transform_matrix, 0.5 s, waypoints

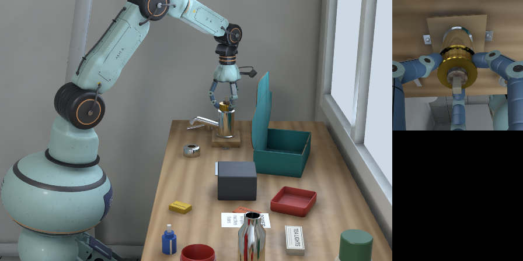R 432 296 140, 0 1 -100, -61 -79 -1, 43, tips 0 -29 145, 25 14 145, -25 16 146. Base. Camera 225 -1808 749, 5 95 -32, 100 -5 0
matrix: 0.789 -0.614 0.001 0.432 -0.614 -0.789 0.006 0.296 -0.003 -0.005 -1.000 0.140; gripper: 0.043; thumb: 0.000 -0.029 0.145; index: 0.025 0.014 0.145; middle: -0.025 0.016 0.146
base: 0.000 0.000 0.000

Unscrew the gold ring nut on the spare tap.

matrix: 0.924 0.383 0.004 0.433 0.383 -0.924 -0.001 0.296 0.003 0.003 -1.000 0.141; gripper: 0.028; thumb: 0.000 0.009 0.122; index: -0.019 -0.011 0.108; middle: 0.020 -0.012 0.108
